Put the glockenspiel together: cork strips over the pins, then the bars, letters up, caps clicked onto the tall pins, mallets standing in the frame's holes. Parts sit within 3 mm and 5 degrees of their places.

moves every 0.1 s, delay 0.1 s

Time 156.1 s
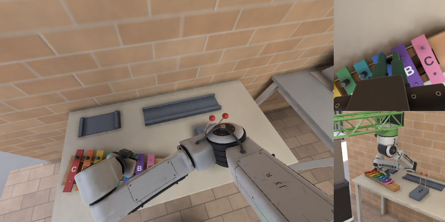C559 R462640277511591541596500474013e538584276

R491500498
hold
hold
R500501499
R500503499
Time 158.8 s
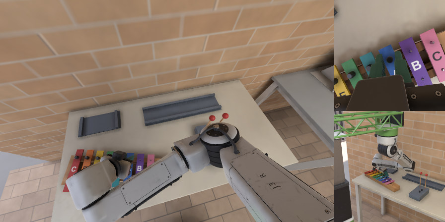C559 R462637277510591541597500475022e538583277

R546492508e544483515
R553499508499500500500e553489507
R555503508498500500500e558492501
R556503509e558490497
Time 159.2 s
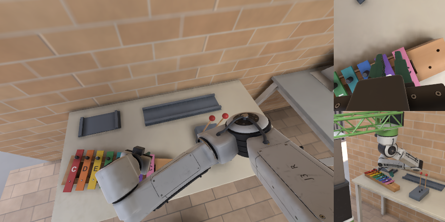C559 R483636280509591539597501476022e560578281

R556503509498500500500e558486494
R555503510e557482492
R554503512499501500500e557486484
R554502513498501500500e556486479
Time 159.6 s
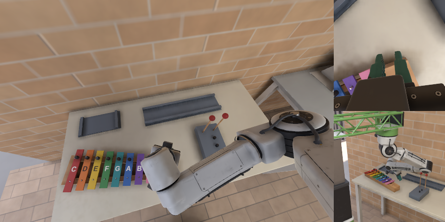C559 R504637284509592538597501476022e579573279

R554502515e554480478
R553503516499500500500e549474479
R553503517499500500500e545472478
R553503518498500500500e542472476
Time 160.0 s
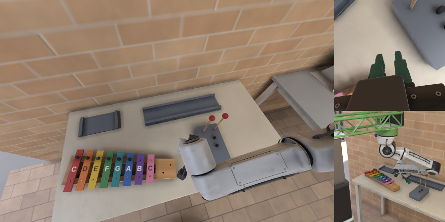C559 R530639292509593536597500475022e607561267

R553502519e538472475
R552502518499500500500e533472475
R546502516499500500500e526476478
R536501513e519486480
